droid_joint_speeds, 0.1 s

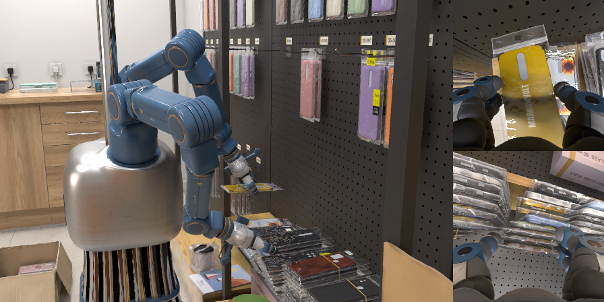R joints 72 67 8 125 -54 -60 -137, 350 -334 99, 86 9 -50, -17 98 -12, 73, tips 0 -48 116, 16 45 118, -16 49 118. L joints -64 78 -41 124 -7 -22 139, 430 6 168, 52 3 -85, -8 -99 -8, 71, tips 0 47 116, 15 -45 117, -16 -48 117. Torso joints 103. Camera -77 -1513 653, 26 94 -22, 96 -27 -1

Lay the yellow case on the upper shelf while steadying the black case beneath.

[0.00, 0.00, 0.00, 0.00, 0.00, 0.00, 0.00, 0.49, 0.000, 0.000, 0.000, 0.000, 0.000, 0.000, 0.000, 0.000, 0.000, 0.43, 0.42, -0.05, -0.01, -0.08, -0.59, -0.02, 0.51, 0.000, 0.000, 0.000, 0.000, 0.000, 0.000, 0.000, 0.000, 0.000, -0.001]
